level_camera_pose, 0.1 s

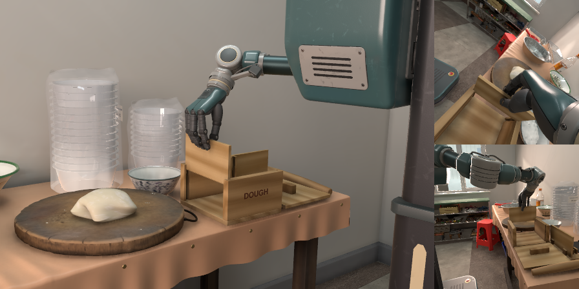R -16 266 1268, 7 99 -11, -71 -3 -70, 4, tips 15 37 125, 21 56 126, 5 55 125, -12 52 122, -28 51 109. Base. Camera 446, 0 21 98, 100 -2 0
R496566567507599489429497430004t500500500i500500500m500500500r500500500l500500500 B500500500

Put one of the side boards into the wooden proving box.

R496572567507599489429497430000t502511497i499493497m500499499r501499499
